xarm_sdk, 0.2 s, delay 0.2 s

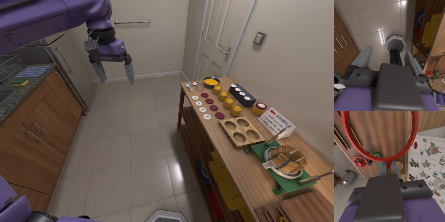R 82 -714 212, -9 -4 -99, 31 -95 1, 13. L 494 228 482, 0 0 -100, 0 -100 0, 94. Base. Camera 132 9 707, 70 8 -71, 11 -99 0
right.set_servo_cartesian([82.4, -713.9, 211.8, 179.5, 5.9, 18.2])
right.set_gripper_position(120)
left.set_servo_cartesian([494.3, 227.5, 481.6, -179.9, 0.0, 0.0])
left.set_gripper_position(850)
base.move(0.0, 0.0, 0.0)

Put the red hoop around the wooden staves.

right.set_servo_cartesian([197.4, -669.3, 263.4, 179.9, 5.3, 18.7])
right.set_gripper_position(0)
left.set_servo_cartesian([493.7, 227.6, 482.1, -180.0, 0.0, 0.0])
